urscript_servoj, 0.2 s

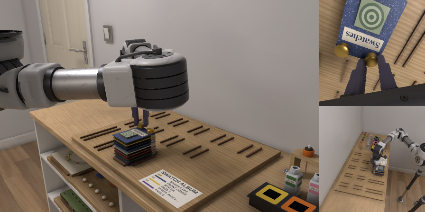R joints 63 94 -87 130 -87 86 -147, 619 20 111, 6 4 -100, -56 83 0, 21. Torso joints 644. Base. Camera 127 -674 448, 60 73 -32, 77 -64 -2
servoj([1.1071, 1.6414, -1.5148, 2.2702, -1.5190, 1.5095, -2.5691])
rq_move(207)
set_torso([0.644])
set_base([0.000, 0.000, 0.0000])

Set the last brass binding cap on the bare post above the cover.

servoj([1.1062, 1.6420, -1.5151, 2.2705, -1.5196, 1.5098, -2.5677])
rq_move(184)
set_base([0.000, 0.000, -0.0001])
